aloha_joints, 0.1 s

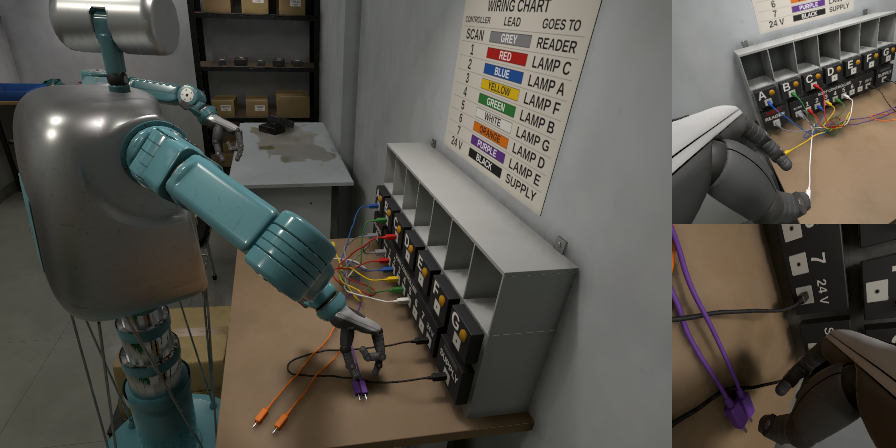R joints 55 82 -101 123 9 -83 88, 291 -506 50, -24 -49 -84, 89 -45 0, 14, tips 15 26 124, 16 67 125, 6 44 74. L joints 117 83 -116 130 113 -39 10, 360 197 289, -23 -46 -86, -83 56 -8, 16, tips 15 -25 124, 16 -68 125, 6 -43 74. Torso joints 355. Base. Camera -150 -930 692, 57 69 -46, 78 -62 3
[2.045, 1.449, -2.026, 2.276, 1.965, -0.677, 0.174, 0.17, 0.015, -0.025, 0.124, 0.016, -0.068, 0.125, 0.006, -0.043, 0.074, 0.952, 1.431, -1.771, 2.148, 0.161, -1.442, 1.528, 0.15, 0.015, 0.026, 0.124, 0.016, 0.067, 0.125, 0.006, 0.044, 0.074, 0.355, 0.000, 0.000, 0.000]

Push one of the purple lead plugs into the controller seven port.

[2.042, 1.449, -2.028, 2.275, 1.964, -0.675, 0.171, 0.17, 0.015, -0.024, 0.124, 0.015, -0.068, 0.125, 0.006, -0.043, 0.074, 1.014, 1.353, -1.854, 2.055, 0.184, -1.456, 1.550, 0.15, 0.015, 0.026, 0.124, 0.015, 0.067, 0.125, 0.006, 0.044, 0.074, 0.356, 0.000, 0.000, 0.000]
